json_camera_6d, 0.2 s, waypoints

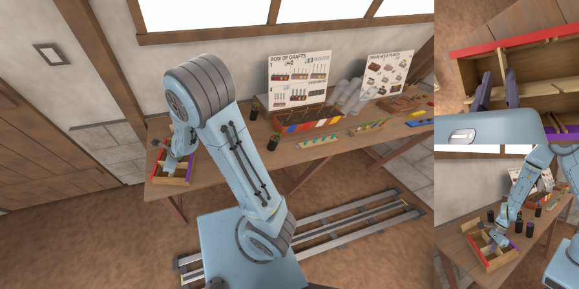R -233 84 679, -58 49 65, 6 -78 63, 24. Camera 632, 0 -64 -77
{"arm": {"position": [-0.233, 0.084, 0.679], "rotation": [-0.813, -0.402, -0.422, 0.057, -0.776, 0.629], "gripper": 0.024}}

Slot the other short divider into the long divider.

{"arm": {"position": [-0.233, 0.060, 0.655], "rotation": [-0.812, -0.402, -0.423, 0.057, -0.776, 0.629], "gripper": 0.024}}
